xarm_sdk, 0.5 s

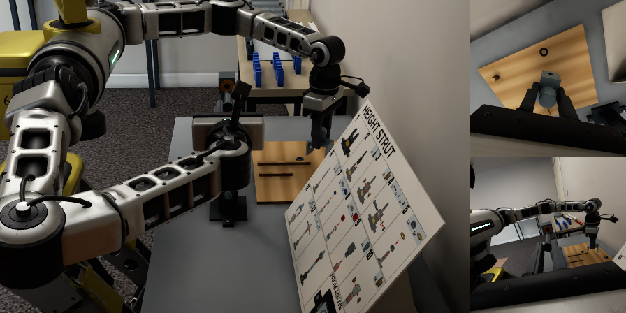R 322 -130 290, 1 100 0, 100 -1 0, 16. L 540 132 99, 0 0 -100, -58 -82 0, 35. Base. Camera 308 -1038 669, 3 89 -46, 100 -3 0
right.set_servo_cartesian([321.9, -130.4, 290.4, 152.3, -89.9, 117.2])
right.set_gripper_position(122)
left.set_servo_cartesian([539.9, 132.5, 99.0, -179.9, -0.1, -35.3])
left.set_gripper_position(273)
base.move(0.0, 0.0, 0.0)

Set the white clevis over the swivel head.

right.set_servo_cartesian([321.7, -130.4, 290.6, 104.8, -89.9, 164.7])
right.set_gripper_position(2)
left.set_servo_cartesian([474.6, 92.6, 210.9, -179.2, 1.1, -52.0])
left.set_gripper_position(2)
